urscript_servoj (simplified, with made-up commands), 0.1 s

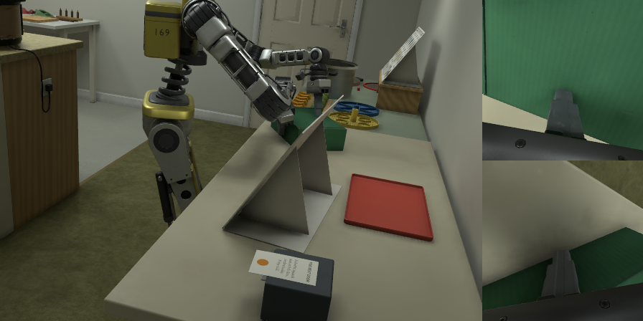R joints 45 31 -78 110 47 -63 -116, 366 6 30, 18 43 -88, -24 89 39, 0. L joints 52 17 -53 80 58 -90 -125, 505 43 96, 5 -27 -96, -13 95 -28, 0. Torso joints 454. Base. Camera -36 -1641 542, 15 92 -36, 99 -12 10
right: servoj([0.7889, 0.5395, -1.3661, 1.9249, 0.8118, -1.1011, -2.0198])
right: rq_move(255)
left: servoj([0.9160, 0.2897, -0.9170, 1.3921, 1.0126, -1.5737, -2.1850])
left: rq_move(255)
set_torso([0.454])
set_base([0.000, 0.000, 0.0000])

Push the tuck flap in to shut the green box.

right: servoj([0.7896, 0.5376, -1.3630, 1.9171, 0.8047, -1.0951, -2.0200])
right: rq_move(254)
left: servoj([0.9104, 0.2880, -0.9195, 1.3874, 1.0160, -1.5728, -2.1870])
left: rq_move(254)
set_base([0.000, 0.000, -0.0001])
